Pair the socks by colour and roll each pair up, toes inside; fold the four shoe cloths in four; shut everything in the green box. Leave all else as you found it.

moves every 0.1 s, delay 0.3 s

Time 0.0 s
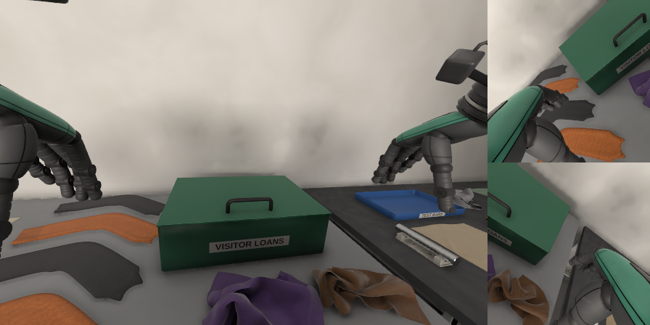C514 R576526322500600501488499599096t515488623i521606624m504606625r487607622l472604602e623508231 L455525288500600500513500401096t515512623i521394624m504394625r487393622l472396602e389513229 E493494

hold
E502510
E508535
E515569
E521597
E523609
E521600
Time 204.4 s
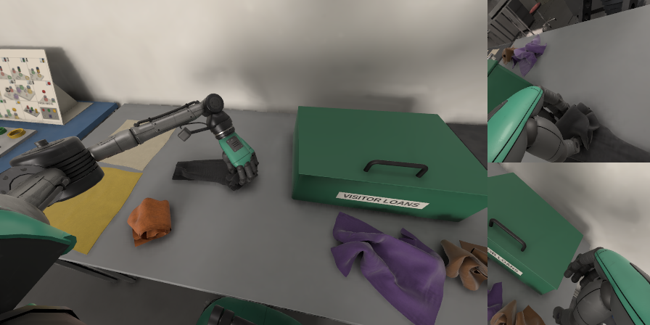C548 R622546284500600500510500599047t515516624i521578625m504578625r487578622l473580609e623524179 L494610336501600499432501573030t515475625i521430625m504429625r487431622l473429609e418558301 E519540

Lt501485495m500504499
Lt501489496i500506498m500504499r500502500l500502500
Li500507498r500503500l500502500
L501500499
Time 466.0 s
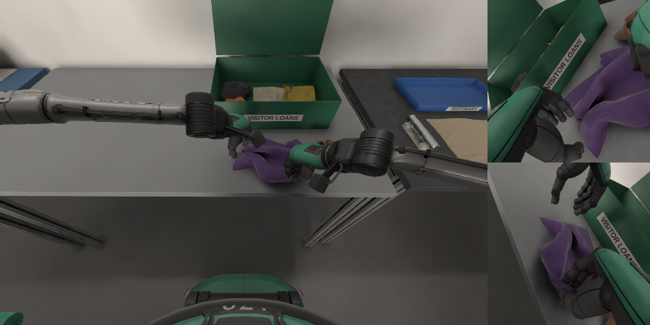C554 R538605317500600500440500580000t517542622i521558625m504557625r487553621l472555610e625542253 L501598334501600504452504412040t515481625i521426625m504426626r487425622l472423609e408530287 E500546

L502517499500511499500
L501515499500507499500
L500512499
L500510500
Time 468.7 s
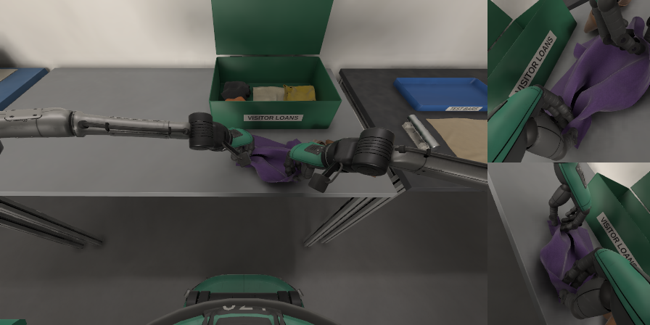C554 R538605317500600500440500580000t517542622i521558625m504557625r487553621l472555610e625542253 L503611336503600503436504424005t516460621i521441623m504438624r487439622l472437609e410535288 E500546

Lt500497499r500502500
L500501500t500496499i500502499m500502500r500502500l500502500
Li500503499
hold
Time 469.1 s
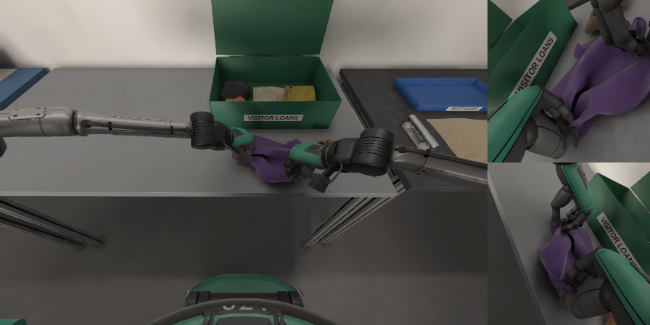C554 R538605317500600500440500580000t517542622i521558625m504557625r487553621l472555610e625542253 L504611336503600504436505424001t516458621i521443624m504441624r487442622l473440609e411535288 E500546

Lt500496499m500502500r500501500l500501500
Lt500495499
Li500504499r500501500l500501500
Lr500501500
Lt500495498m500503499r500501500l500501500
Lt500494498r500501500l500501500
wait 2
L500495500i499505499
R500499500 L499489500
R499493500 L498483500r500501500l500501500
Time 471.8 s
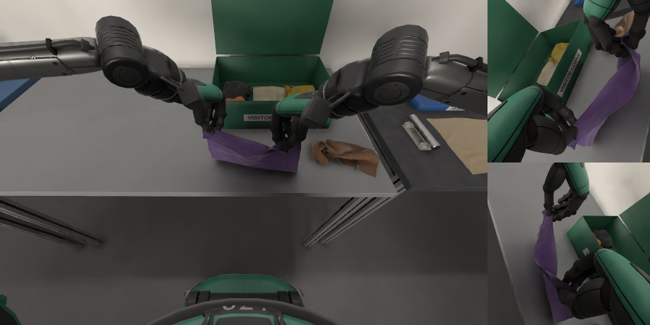C554 R524570316500600497437502578000t517542622i521558625m504557625r487553621l472555610e619535268 L484570326501600499436500423000t516458623i521444625m504445625r487449622l472447609e392517270 E500546

R482478497499499500500 L481478487
R484480498499499500500 L482480487i499501500m500500501
R485482498 L484482487498500500500t500501500
R487484497500499500500 L487484488
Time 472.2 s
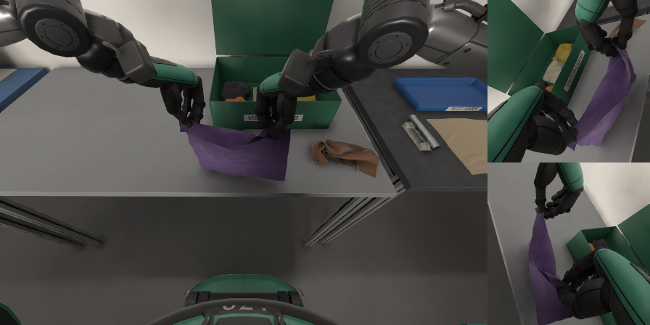C554 R516559315500600496436503577000t517542622i521558625m504557625r487553621l472555610e612531276 L475559320501600497436498423000t515459623i521445625m504446625r487450622l472448609e386516261 E500546

R490487497 L490487490
R494493498 L494493494
Lt500500501i500499500
hold
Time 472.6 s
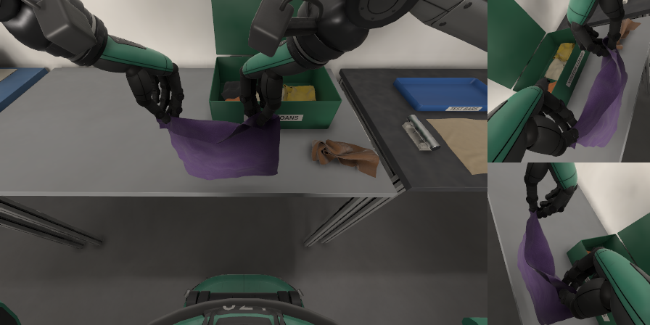C554 R510551314500600495435504576000t517542622i521558625m504557625r487553621l472555610e606527282 L468551315501600495436497423000t515461623i521446625m504446625r487450622l472448609e382517254 E500546

hold
Lt500502500i500498500m500498500r500494500l500494500
R500499500
Lr500494500l501495500
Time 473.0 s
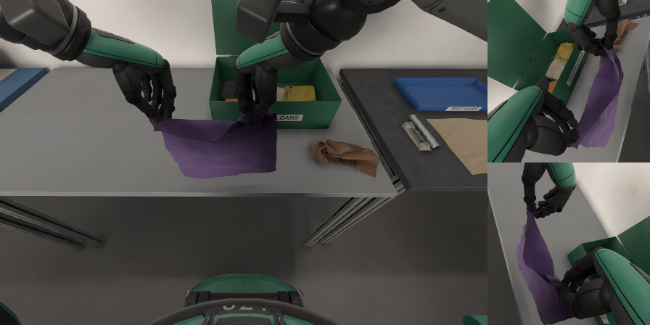C554 R508550313500600495435504576000t517542622i521558625m504557625r487553621l472555610e605526283 L467550313500600495436497423001t515461624i521445625m504446626r487450622l472448609e381517252 E500546

Ll500497500
hold
Ll500499500
hold
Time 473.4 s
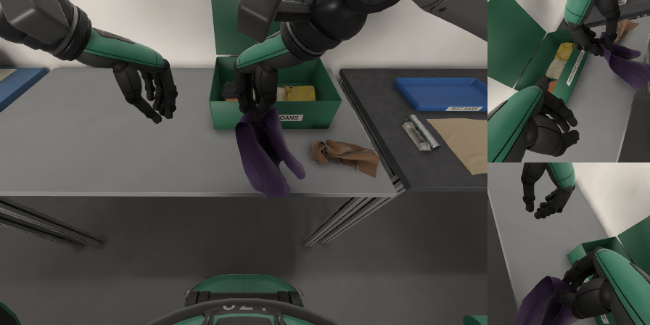C554 R508550313500600495435504576000t517542622i521558625m504557625r487553621l472555610e605526283 L467550313500600495436496423004t515463624i521444625m504444626r487444622l472442609e381517252 E500546

hold
hold
hold
hold
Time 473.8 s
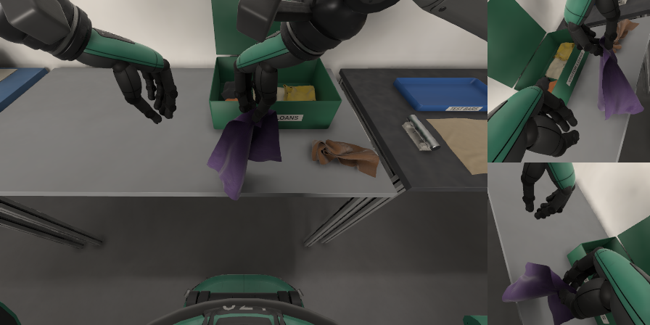C554 R508550313500600495435504576000t517542622i521558625m504557625r487553621l472555610e605526283 L467550313500600495436496423004t515463624i521443625m504444626r487443622l472441609e381517252 E500546

hold
hold
hold
hold
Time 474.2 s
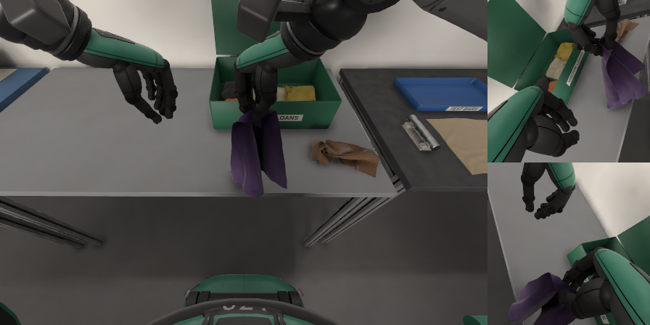C554 R508550313500600495435504576000t517542622i521558625m504557625r487553621l472555610e605526283 L467550313500600495436496423004t515463624i521443625m504444626r487443622l472441609e381517252 E500546

hold
hold
hold
hold
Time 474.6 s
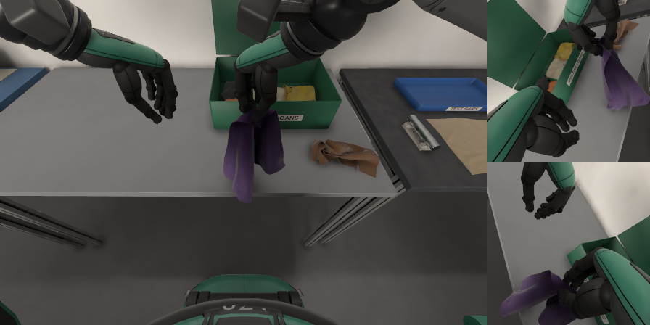C554 R508550313500600495435504576000t517542622i521558625m504557625r487553621l472555610e605526283 L467550313500600495436496423004t515463624i521443625m504444626r487443622l472441609e381517252 E500546

hold
hold
hold
hold
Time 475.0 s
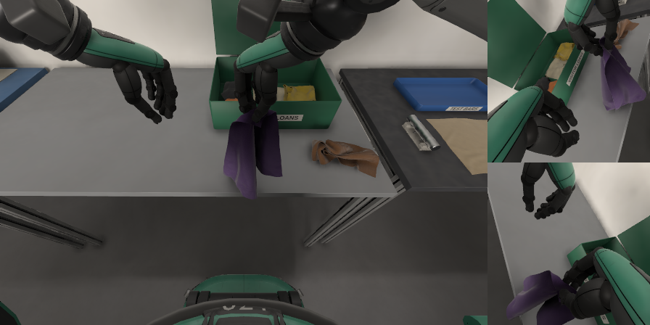C554 R508550313500600495435504576000t517542622i521558625m504557625r487553621l472555610e605526283 L467550313500600495436496423004t515463624i521443625m504444626r487443622l472441609e381517252 E500546

hold
hold
hold
hold
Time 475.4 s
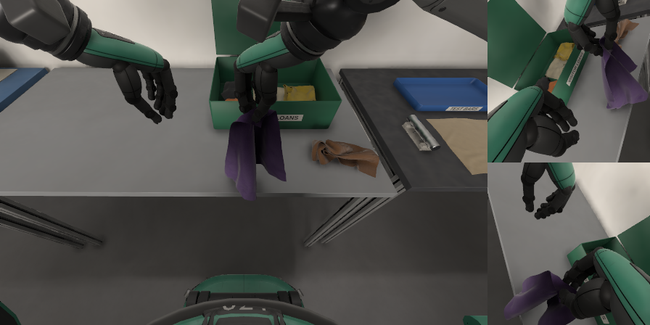C554 R508550313500600495435504576000t517542622i521558625m504557625r487553621l472555610e605526283 L467550313500600495436496423004t515463624i521443625m504444626r487443622l472441609e381517252 E500546

hold
hold
hold
hold
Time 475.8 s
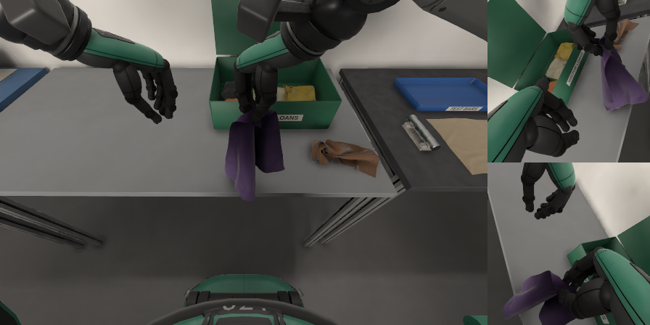C554 R508550313500600495435504576000t517542622i521558625m504557625r487553621l472555610e605526283 L467550313500600495436496423004t515463624i521443625m504444626r487443622l472441609e381517252 E500546

hold
hold
hold
hold
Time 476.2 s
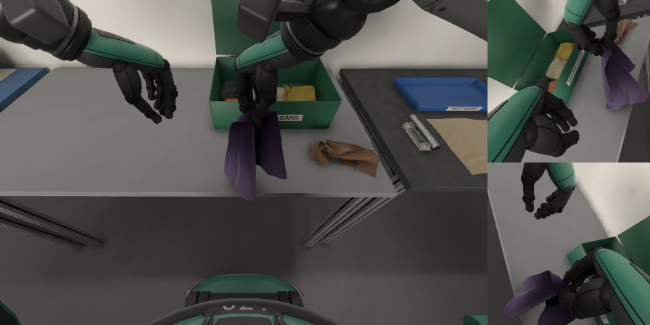C554 R508550313500600495435504576000t517542622i521558625m504557625r487553621l472555610e605526283 L467550313500600495436496423004t515463624i521443625m504444626r487443622l472441609e381517252 E500546

hold
hold
hold
hold
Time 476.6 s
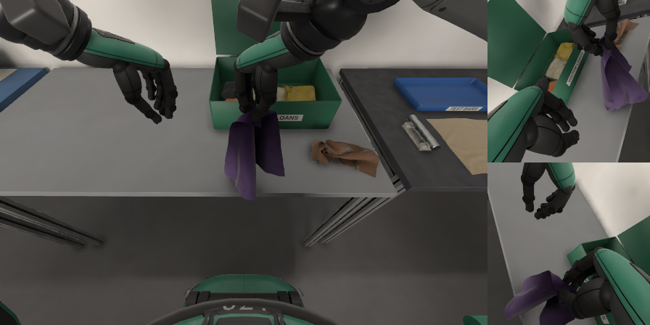C554 R508550313500600495435504576000t517542622i521558625m504557625r487553621l472555610e605526283 L467550313500600495436496423004t515463624i521443625m504444626r487443622l472441609e381517252 E500546

hold
hold
hold
hold
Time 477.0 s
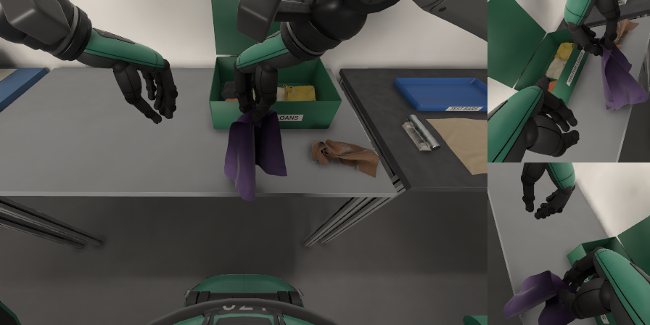C554 R508550313500600495435504576000t517542622i521558625m504557625r487553621l472555610e605526283 L467550313500600495436496423004t515463624i521443625m504444626r487443622l472441609e381517252 E500546

hold
hold
hold
hold
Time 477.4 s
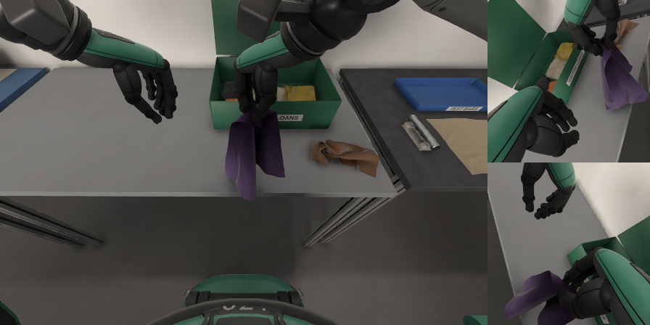C554 R508550313500600495435504576000t517542622i521558625m504557625r487553621l472555610e605526283 L467550313500600495436496423004t515463624i521443625m504444626r487443622l472441609e381517252 E500546

hold
hold
hold
hold
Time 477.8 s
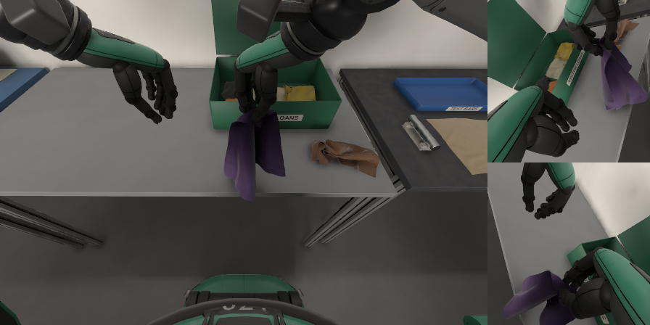C554 R508550313500600495435504576000t517542622i521558625m504557625r487553621l472555610e605526283 L467550313500600495436496423004t515463624i521443625m504444626r487443622l472441609e381517252 E500546

hold
hold
L500504501497500498500t500501500m500499500r500499500l500499500
L500510504495501495500t500502500i500498500m500498500r500498500l500498500
L500514506493502493500m500498500r500498500
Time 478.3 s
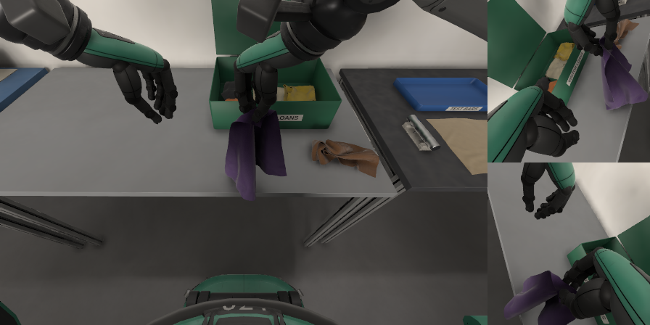C554 R508550313500600495435504576000t517542622i521558625m504557625r487553621l472555610e605526283 L467550313500600495436496423004t515463624i521443625m504444626r487443622l472441609e381517252 E500546

L501516506492502492500t500503500i500497500m500497500r500497500l500498500e500503499
L502518506491502491500l500498500
L503519507491502490500t500503500i500497500m500497500r500497500l500497500
L503521508490502489500
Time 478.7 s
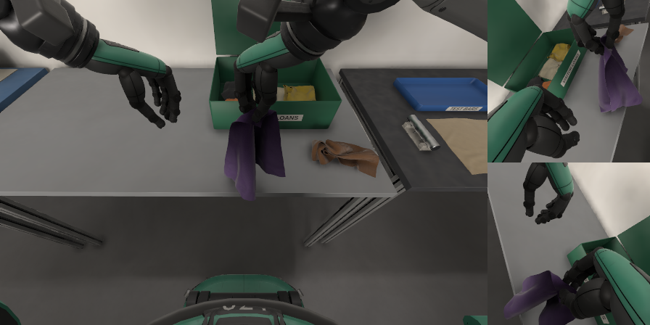C554 R508550313500600495435504576000t517542622i521558625m504557625r487553621l472555610e605526283 L467554315508599487434495425008t515465624i521442625m504442626r487441622l472439609e381518252 E500546

L504522508489502489500t500502500i500497500m500497500r500497500l500497500
L506523507489502488500t500503500i500497500m500497500r500497500l500497500
L508523506489502488500
L509523505489502488500t500503500i500497500m500497500r500497500l500497500
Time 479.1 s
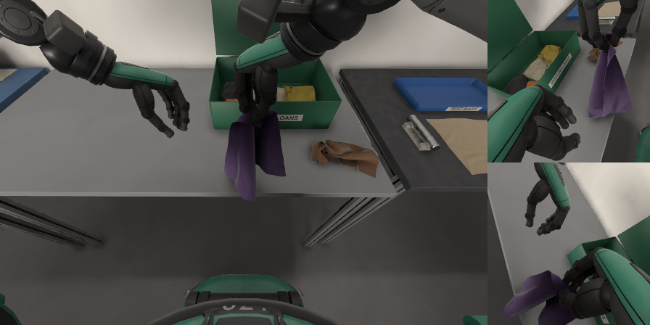C554 R508550313500600495435504576000t517542622i521558625m504557625r487553621l472555610e605526283 L470564318524592470430494428015t515468624i521438625m504438625r487438622l472436609e382522255 E500546

L510522505489502488500t500503500
L512521504489503488500t500503500i500497500m500497500r500497500l500497500
L513520503489503489500
L514518502489502489500t500503500i500497500m500497500r500497500l500497500e511514516
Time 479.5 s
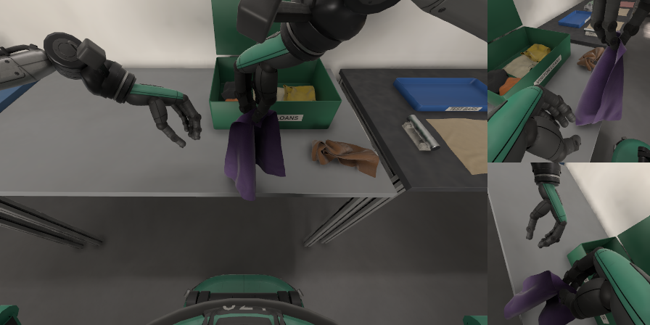C554 R508550313500600495435504576000t517542622i521558625m504557625r487553621l472555610e605526283 L473572319537582456427496431021t515471624i521435625m504435625r487435622l472433609e384526260 E500546

L515516501490502490500e512513516
L514514501491502491500t501503500i500497500m500497500r500497500l500497500
L514511500492502491500t501503500
L513509499493501492500i500498500m500498500r500498500l500498500e509518508
